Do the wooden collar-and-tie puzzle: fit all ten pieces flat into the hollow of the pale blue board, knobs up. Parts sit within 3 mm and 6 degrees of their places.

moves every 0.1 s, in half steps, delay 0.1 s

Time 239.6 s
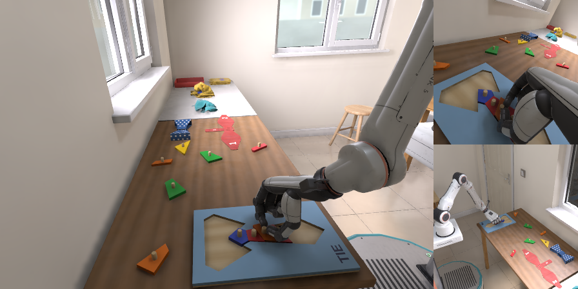C526 R526614358469594487458499591000t524552655i526577656m510564590r485560580l469559573e609465362

Rt501504499i501497499
Rt501500500i500500501m500500501r500500501l500500501
R500498500t500499500i500501500
Rt500498500i499502500
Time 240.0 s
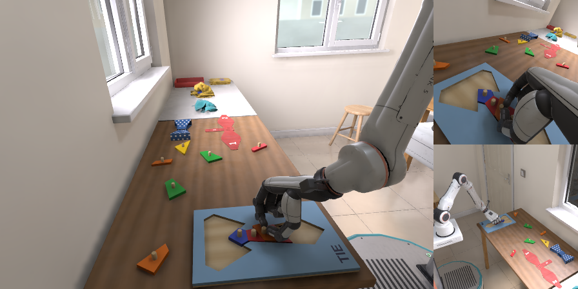C526 R527614358469594487458499591000t524552655i527577656m510563590r486561581l468559573e609466362

Rt500497500i500503500
Rt500496500i499504500
Rt500492500i499510500m500499506r500499502l501498503
Rt500491500i498511500m499499508r500495505l501499504
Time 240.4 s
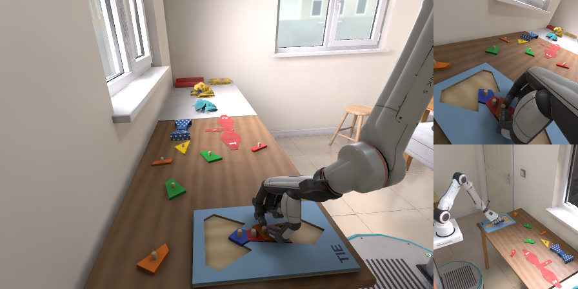C526 R526614358469594487458499591002t524549655i526581656m510564591r486561581l468559574e609466362

Rt500494500i499509500m499500509r500496506l501497508
Rm499500508r500496505
Ri499503501m500498505r500502506l500500504
Rm500499505r500501505l501500502
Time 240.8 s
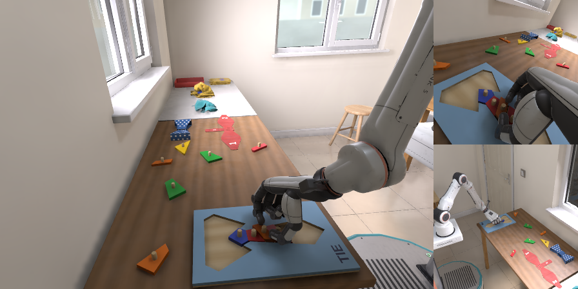C526 R526614358469594487458499591014t524541655i525591656m509562602r486555588l469556581e609466362

Rr500501505l501500502
Rr500500503
Rl501499502
hold
